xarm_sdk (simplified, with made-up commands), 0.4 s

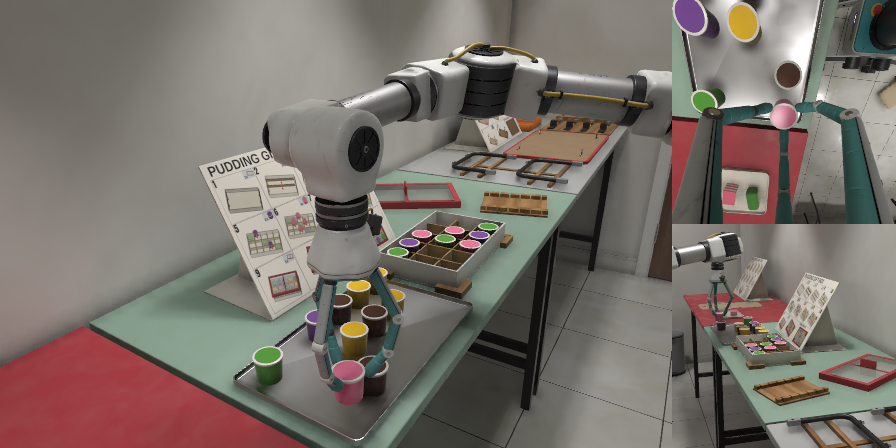R 476 262 75, 0 0 -100, -89 46 0, 40, tips 0 -26 199, 22 13 199, -24 14 199. Base. Camera 204 710 482, 50 -79 -37, -85 -52 -4
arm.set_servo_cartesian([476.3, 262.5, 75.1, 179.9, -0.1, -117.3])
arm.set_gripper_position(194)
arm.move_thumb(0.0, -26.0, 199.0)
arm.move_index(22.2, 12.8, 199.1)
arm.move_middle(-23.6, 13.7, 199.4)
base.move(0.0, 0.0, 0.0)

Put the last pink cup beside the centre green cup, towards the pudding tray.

arm.set_servo_cartesian([487.5, 179.9, 113.0, 179.9, -0.1, -117.8])
arm.set_gripper_position(121)
arm.move_thumb(0.0, -18.7, 197.3)
arm.move_index(13.5, 8.1, 196.6)
arm.move_middle(-13.3, 7.4, 196.6)
base.move(0.0, -0.2, 0.0)
